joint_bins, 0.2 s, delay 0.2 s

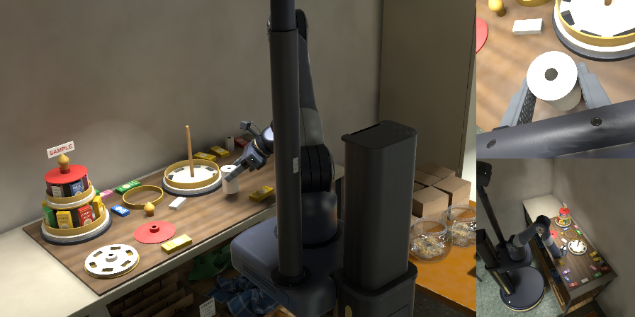R joints 31 45 109 80 49 33, 480 -54 98, 51 57 -65, 74 -67 1, 48. Torso joints 588. Base. Camera -880 810 890, 76 -50 -42, -57 -82 -6

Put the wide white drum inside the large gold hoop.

122 125 86 90 171 159 104 128 128 128 128
